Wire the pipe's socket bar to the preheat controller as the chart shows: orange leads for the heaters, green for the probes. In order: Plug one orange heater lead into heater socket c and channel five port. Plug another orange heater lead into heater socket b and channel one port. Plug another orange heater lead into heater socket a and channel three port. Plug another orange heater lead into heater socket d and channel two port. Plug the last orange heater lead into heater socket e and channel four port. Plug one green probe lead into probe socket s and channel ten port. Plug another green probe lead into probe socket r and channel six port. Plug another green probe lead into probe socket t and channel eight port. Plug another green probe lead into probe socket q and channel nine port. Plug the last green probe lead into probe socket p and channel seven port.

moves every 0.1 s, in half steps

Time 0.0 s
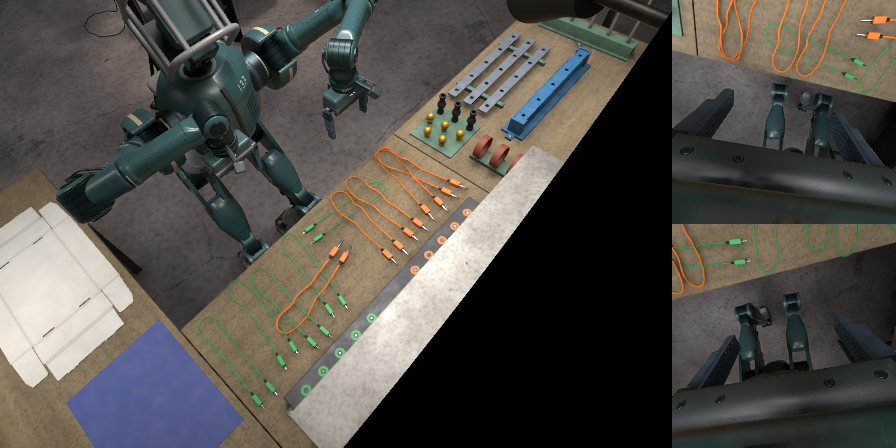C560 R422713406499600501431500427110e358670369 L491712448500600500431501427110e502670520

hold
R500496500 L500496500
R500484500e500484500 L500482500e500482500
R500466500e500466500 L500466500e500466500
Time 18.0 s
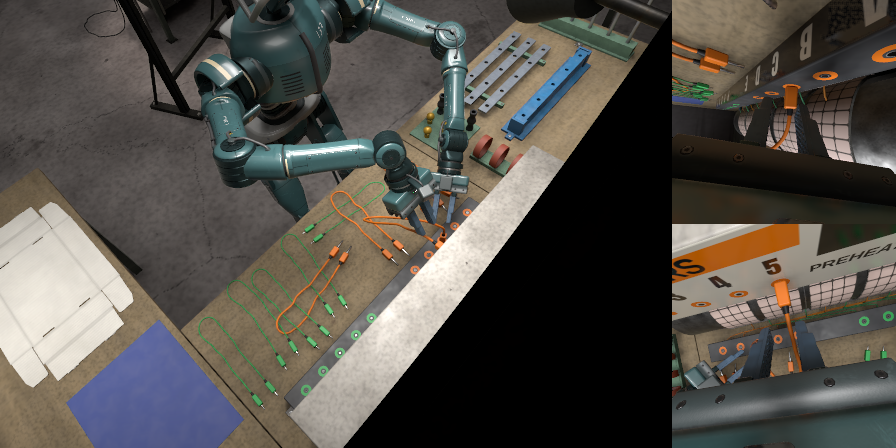C560 R531713369537587469430504428027e435665382 L551762401484563424593484467027e563701513

R417482603526502507500e438476492 L485468606534526439500
R416488609530502509500 L483472603536530437500
R418494611532504509500 L483476599538534439500
R420500611534504511500 L481480595538540441500
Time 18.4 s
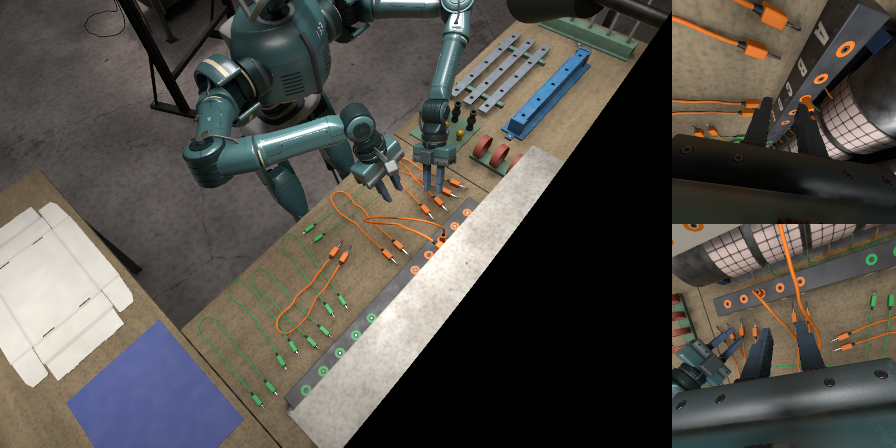C560 R514709391533593485429514431027e423662381 L547756422502582443571459444027e566680519

R422510614536504511500 L483484593540546445500
R430522616536502513500e472506495 L485486594542550449500e486432498
R448546612526498511500 L485490592541552455500e484438495
R469568605514494508500 L487492592541556459500e486448502
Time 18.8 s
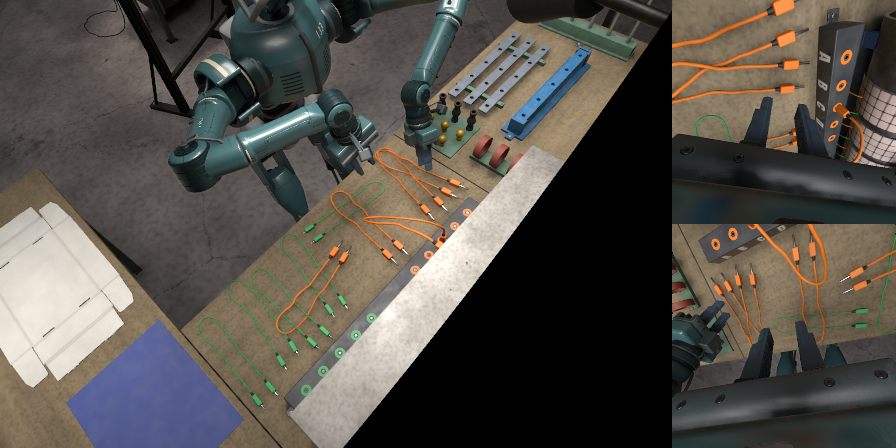C560 R499714413525597505426523436027e417663380 L544752441518591464532460414027e564666520

R489590590498490506500 L491496592539560465500e495474518
R508602572486486502500 L495498590539564469500e505496530
R520608559476482497500 L497500586535564475500e509506538
R528608549470482497500 L499502580533562479500e511510544
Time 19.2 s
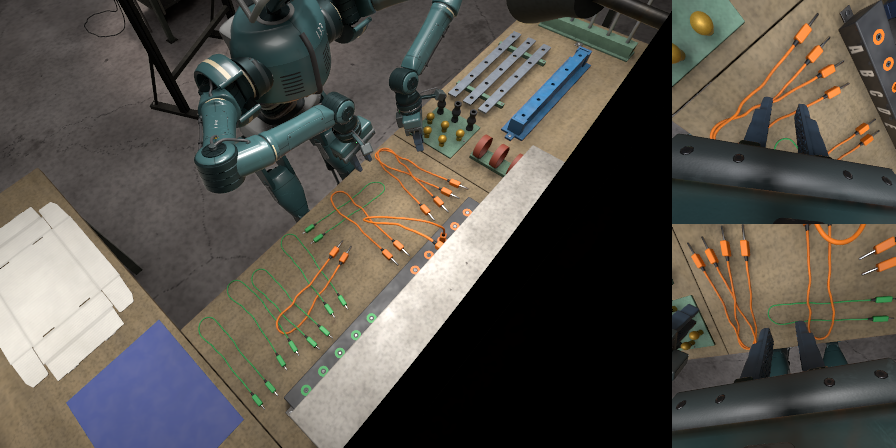C560 R499734429523597499432516428027e431666381 L542752460526594479484483403027e564664526

R529594537470484497500 L502504566525554485500e510514548
R527580529472486497500 L502506554520546491500e509522544
R521558517478488497500 L503504538514534494500e507520538
R516540511486492498500 L501504524508522496500e505518528
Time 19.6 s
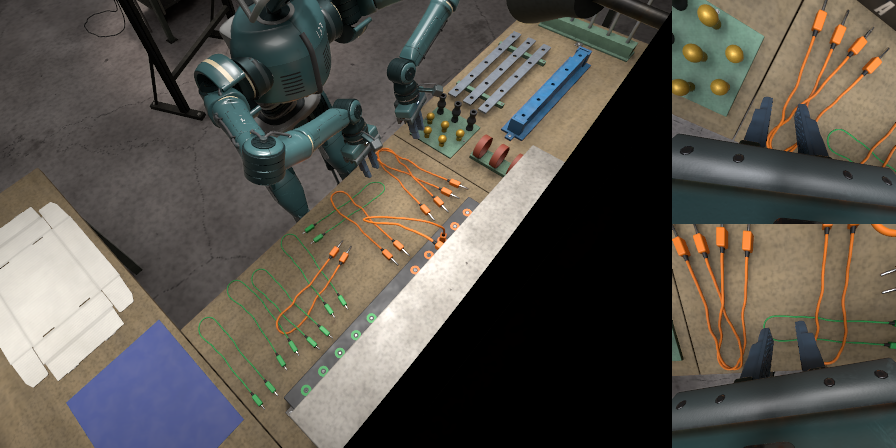C560 R505751436526595483441502420027e450671387 L542752472527595484452499412027e566667535

R508520504492496498500 L502504512504510500500
L500502504502504500500
hold
R500500500
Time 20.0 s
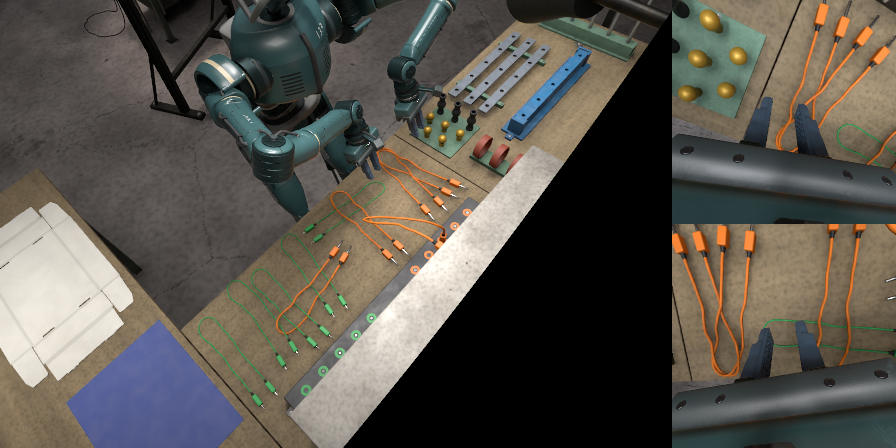C560 R506753436528594480442500418027e453672389 L542753473527595484447501415027e566669537

R502502500 L502502498
R510508500500502500500 L506512492498498498500
R520516499498504498500 L511524482496500496500
R538530495496508496500 L523542463494500490500
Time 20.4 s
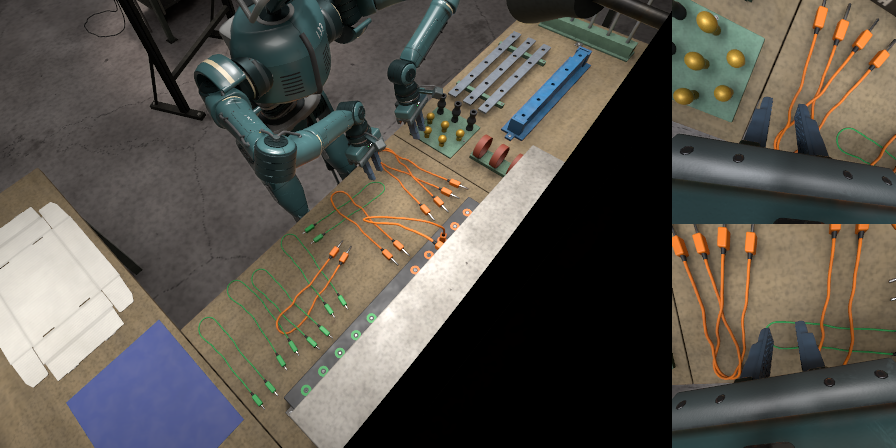C560 R508755436528594480441500419027e454673390 L544755471528594483448501415027e567670536

R554540492494510492500 L538558443492500486500
R567548484492510490500 L552562430490500486500e504558450
R571548478490508488500 L560556426488500486500e501562460
R563542476490506488500 L560542432490500486500
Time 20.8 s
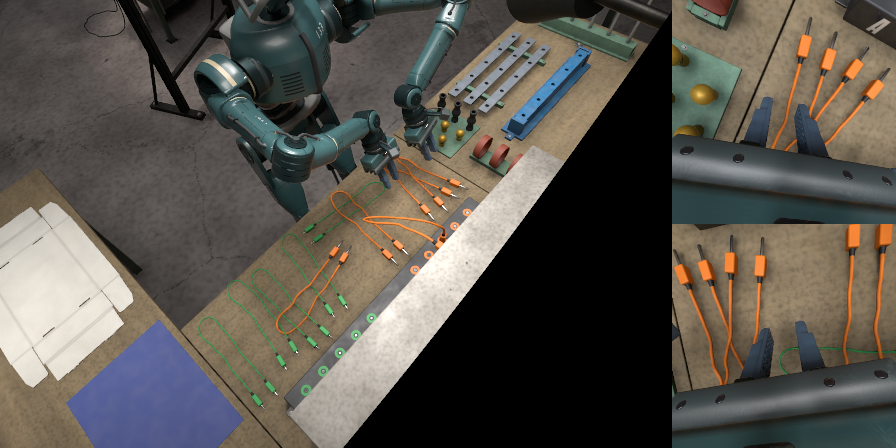C560 R519763434531591474436500423027e462680395 L552766460537591479448501415027e567680525

R551530476490504490500 L552528444492500488500
R535520479494502492500 L539516457494500492500
R522510487496500494500 L527510475496500496500
R510506492 L514502486
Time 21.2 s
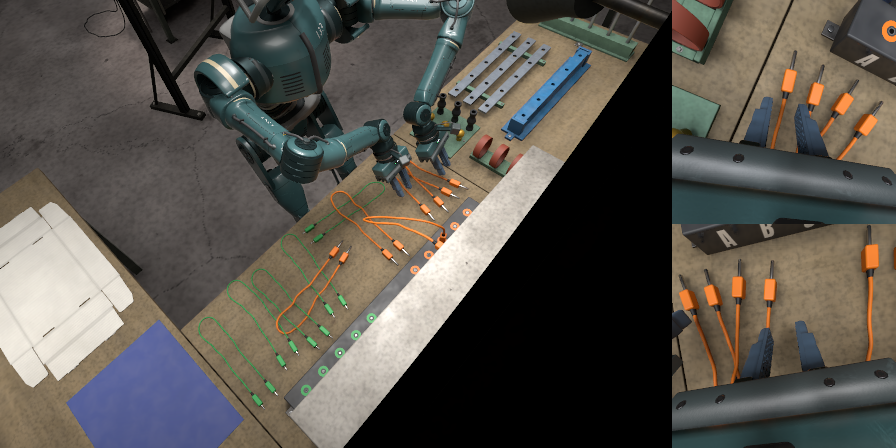C560 R529769430537587468434500425027e465685397 L562772450544586475448501415027e567684520

L504500496
hold
hold
L510510492
L521520485500502500500
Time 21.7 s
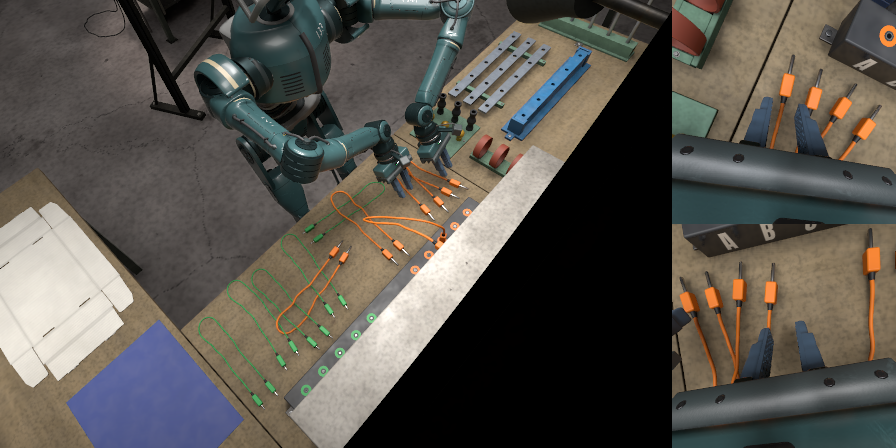C560 R529770429537587468434500425027e465685397 L564772449544586474448501415027e567685520

L529532479
L531538479498502500500
L525538485
L514534490
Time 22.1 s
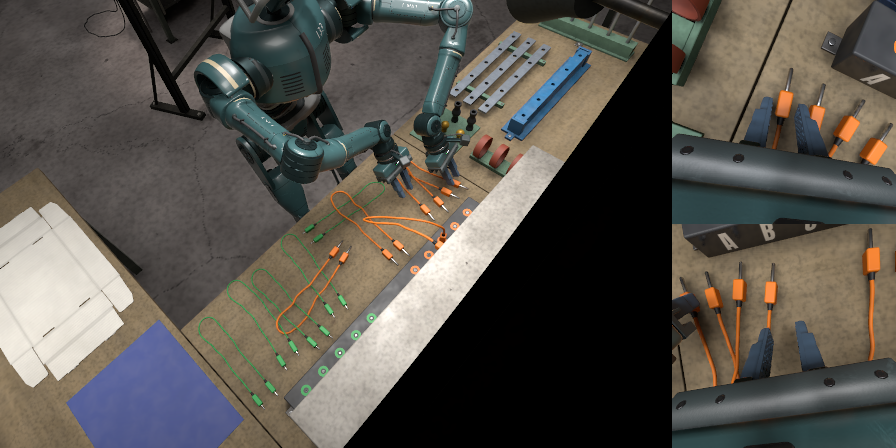C560 R529770429537587468434500425027e465685397 L569779445543586473447501415027e566689517

L506526494
L502516498500500500473
L502508500
hold
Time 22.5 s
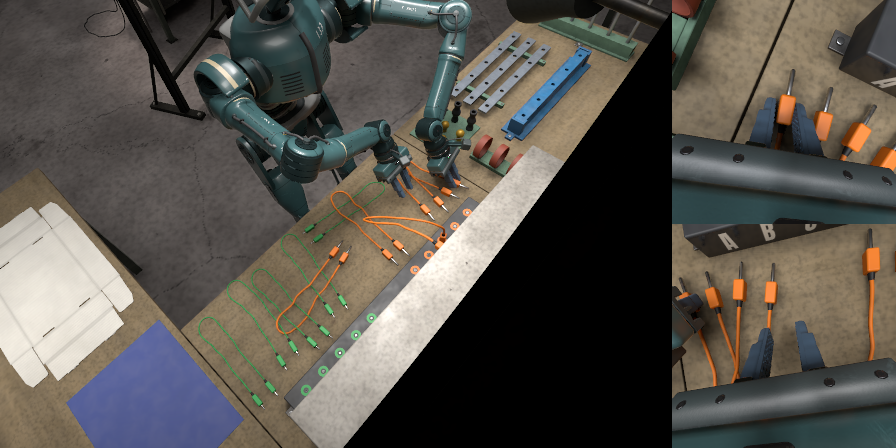C560 R529769429537587468434500425027e465685397 L571783445544586474447501415021e566691517

hold
L496502494
L496492500
R502500502 L492476506
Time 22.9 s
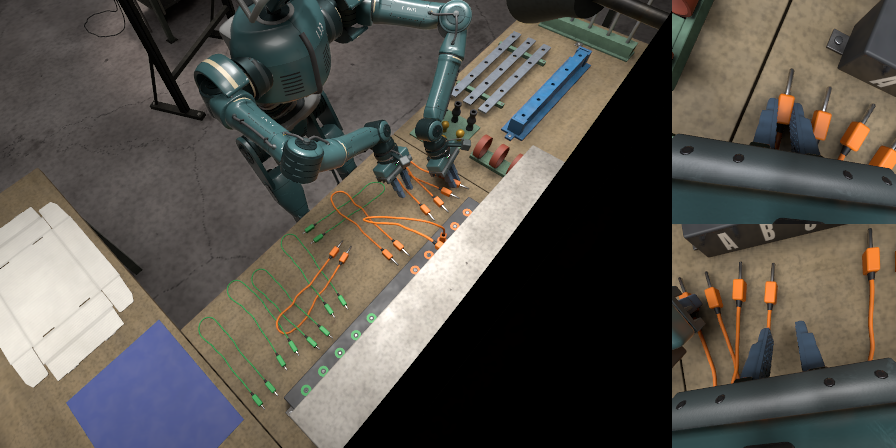C560 R529770429537587468434500425027e465685397 L570782444543586473446501416015e566691516

R510500510500506500500 L491454524494504506500
R523502521500512500500 L493440544488508512500
R547506534500522500500 L506438560477514521500
R567510540500528500500 L518442567469520527500e502482672
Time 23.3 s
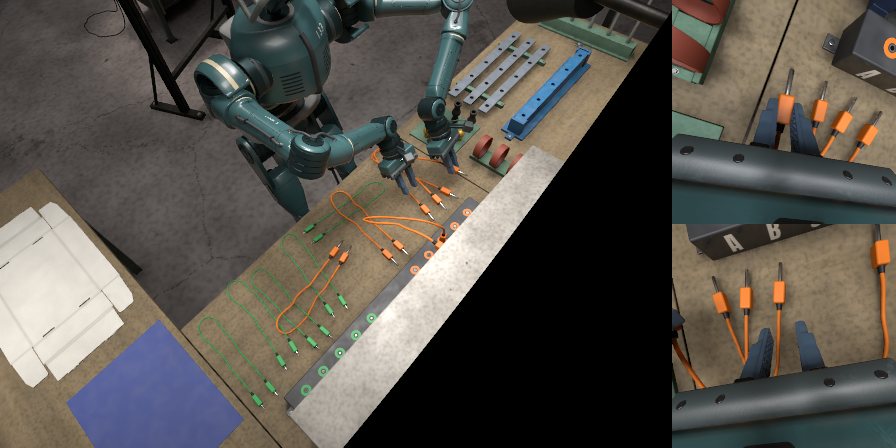C560 R534770433534587465428500431027e471687403 L569772452535587464442489419015e568685533

R571510528500528500500 L528452559467522529500e487498664
R566510508500520500500 L531462545469518523500e478504625
R550508490500512498500 L525474529475512517500e479510585
R531506485 L519482519484508509500e482506553
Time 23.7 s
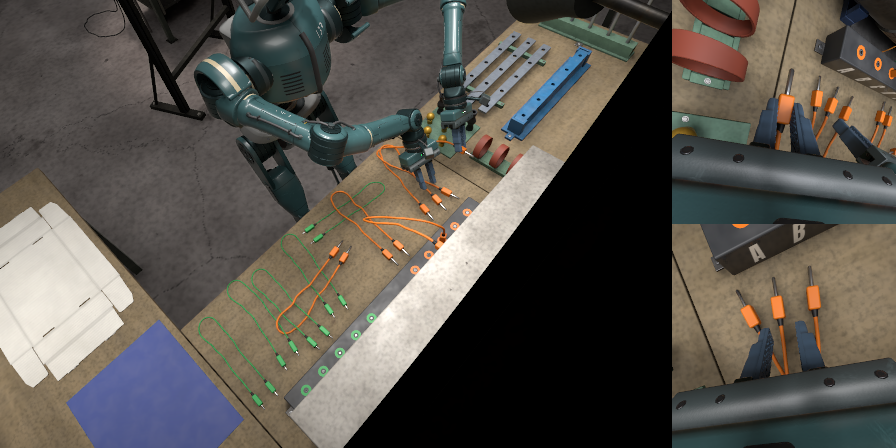C560 R547772436528587460418500443027e479693415 L574764462514580442437462432015e565685561

R514502490 L510492510492506504500
L504496502
hold
hold
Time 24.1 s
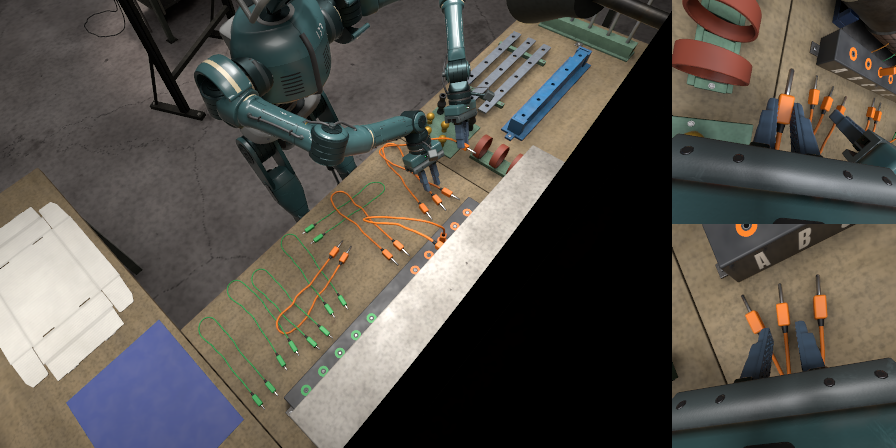C560 R549773435529587460418501443027e479693415 L576762463511578439436459435015e563685564

hold
R506510490500504500500
R513522480498510500500
R517536477498512500500
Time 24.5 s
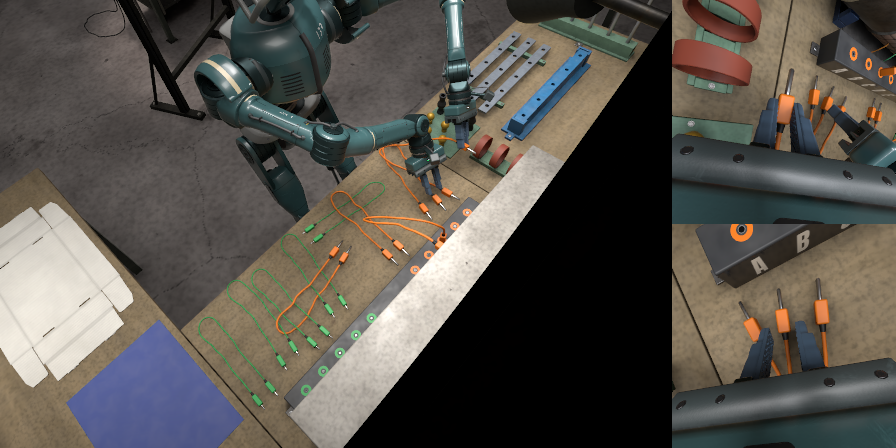C560 R551775433527587458415500447027e480695416 L576762463511579439436459435015e563685564

R517540477500510500500
R513540480500506500500
R506534490
R502524496
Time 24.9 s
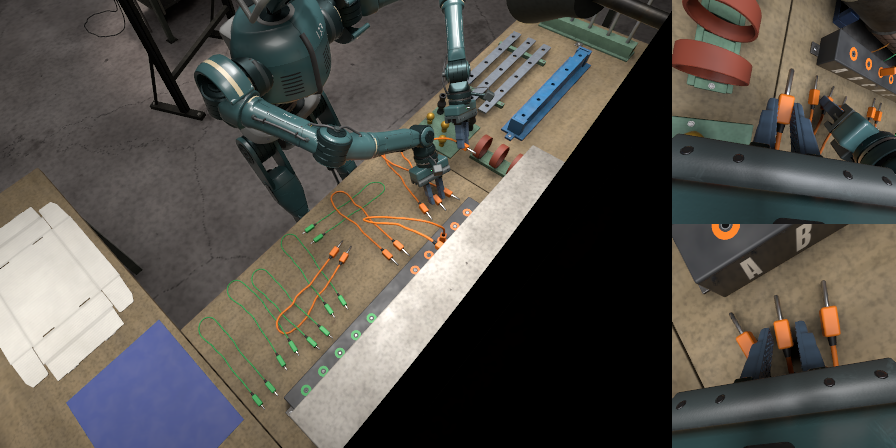C560 R553783429525587457413500450027e480701420 L576762463511579439436459435015e564685564

R502514496500500500473
R502508498
hold
hold
R500506498
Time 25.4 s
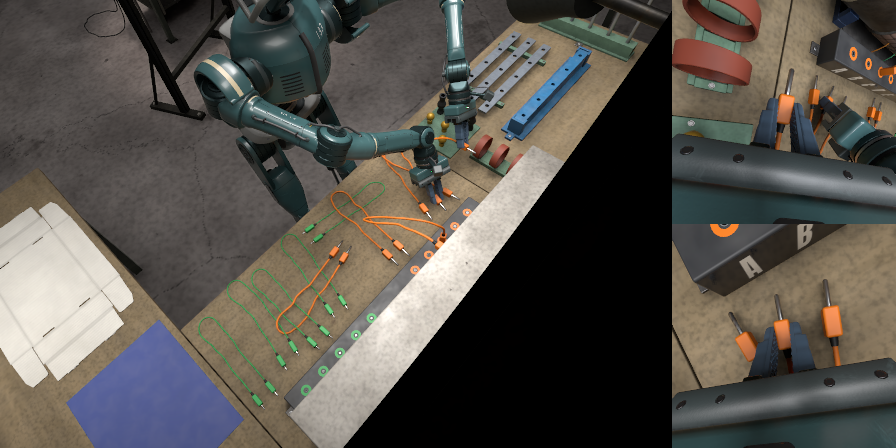C560 R553784429525587457413500450015e481702421 L575762464511578439436459435015e564685564

R500488498
R504470502502496500500
R525456525502476500500
R544458551502452502500
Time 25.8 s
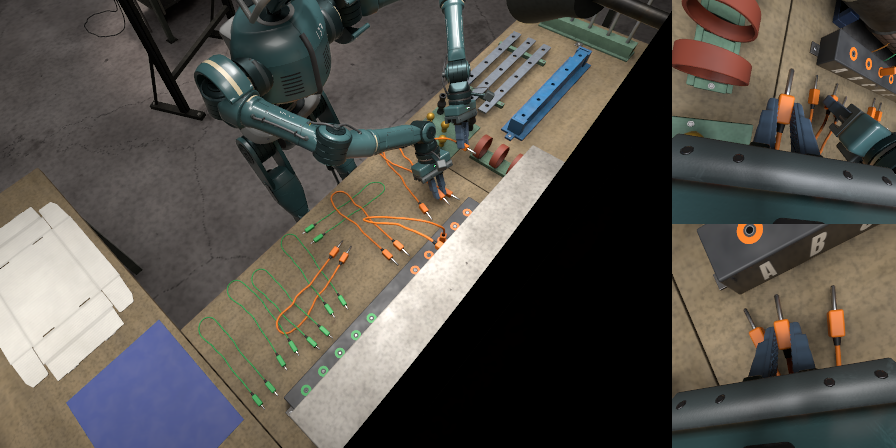C560 R556778432529587461420500441015e481699419 L576762463511579439436459435015e564685564

R560478568500438502500
R560502566500438500500
R541526545500458498500
R519540523500478498500
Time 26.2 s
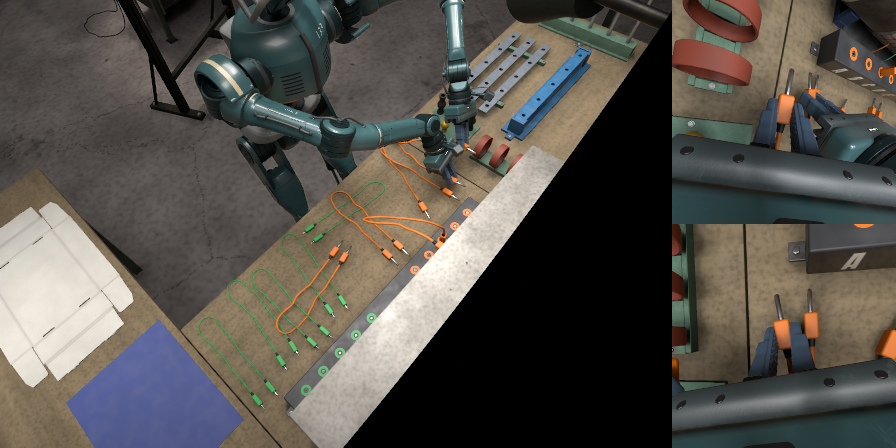C560 R566779444541587474446500416015e483700425 L576762463511579439436459435015e564685564

R506540508500492498500
R500528502500498498512e498526506
R498514500e498518502
hold
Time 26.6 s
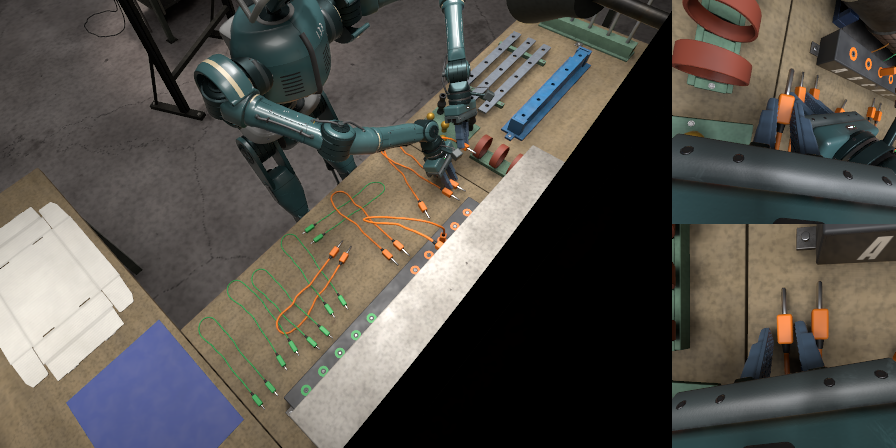C560 R567784445543587474448501415027e483704427 L576762464511578439436459435015e564685564

hold
R498502496
R494488496500502502500
R488470494500506502500
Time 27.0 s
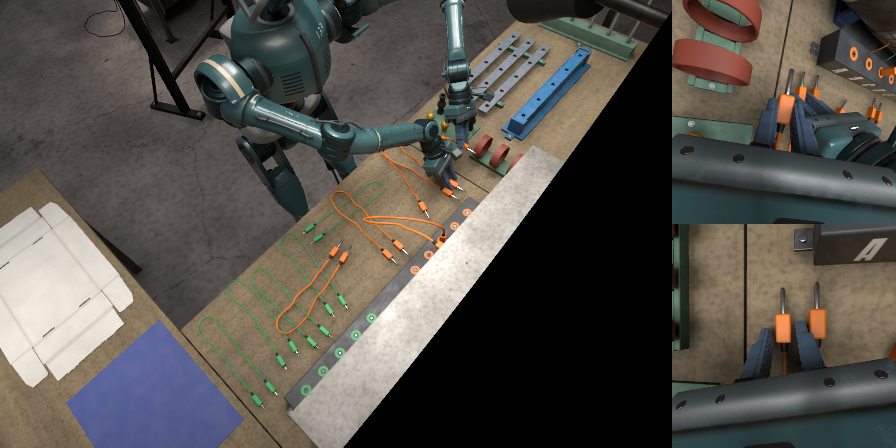C560 R566782444542587474447500415027e482704426 L576763463511579439436459435015e564685563

R470454489500512500500
R452452484500518500500
R451464482500518500500
R464480487500516500500
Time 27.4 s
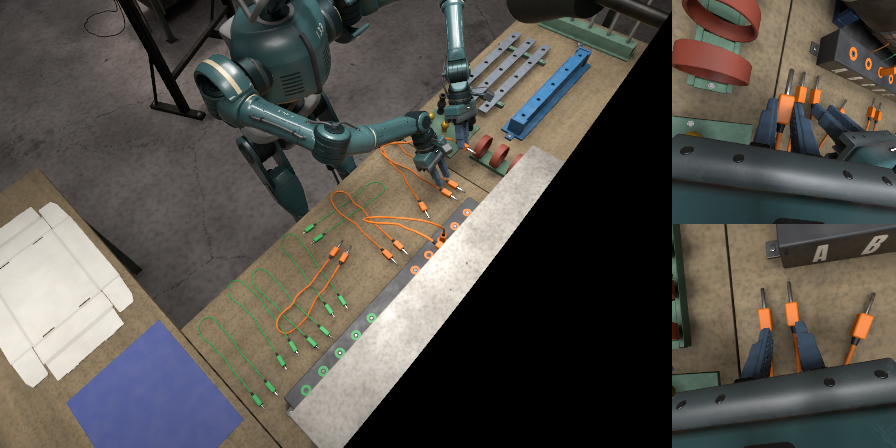C560 R558774441539587469438501422027e480696418 L576762463511578439436459435015e564685563

R482492493
hold
hold
hold
R506510490500502500500
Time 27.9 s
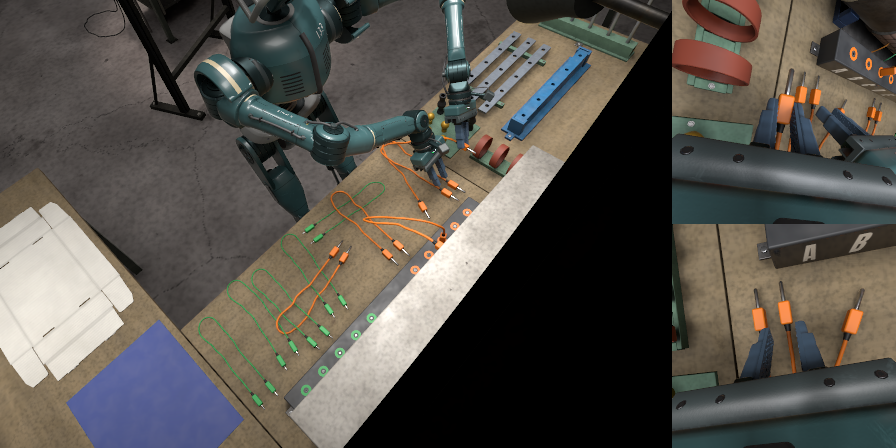C560 R556773441538587468436500423027e480695417 L576762463511579439436459435015e564685563

R515520482500506500500
R521532477500506500500
R521536479500504500500
R517538485502504500500
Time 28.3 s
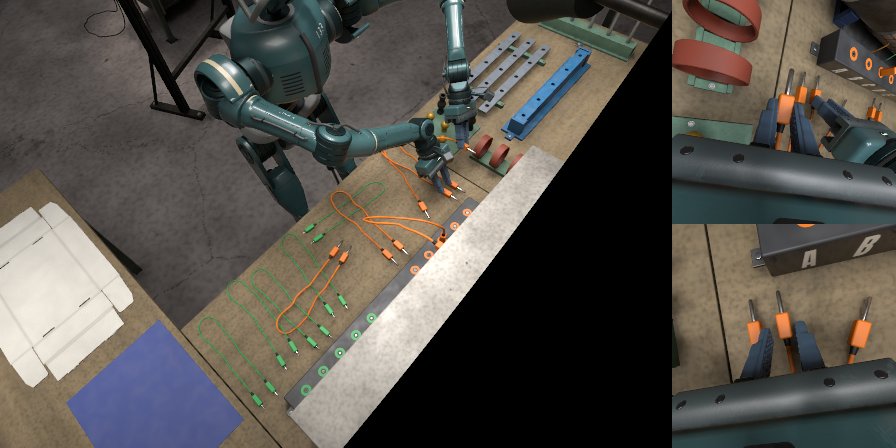C560 R560779437537587467433500426027e480700420 L576762463511579439436459435015e564685563

R510534488
R504524494500500500500
R502514498498500500473
R502508500
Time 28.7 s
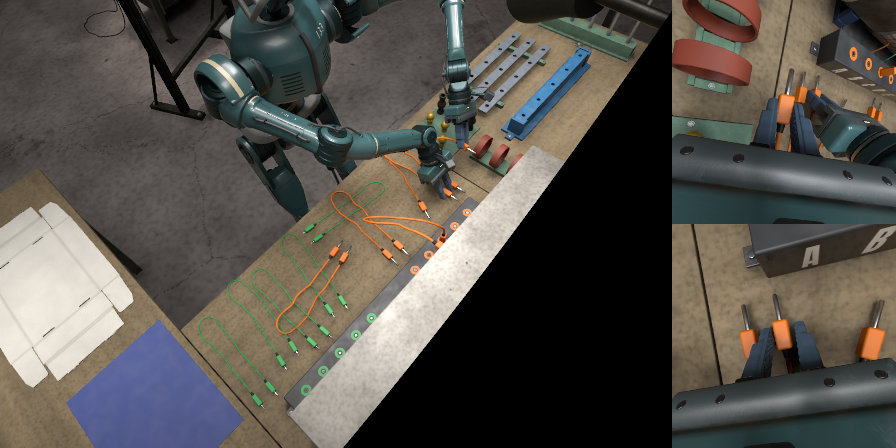C560 R561784435537587467432500426021e481703422 L575762463511578439436459435015e564685563

hold
hold
R498504498
R498490498
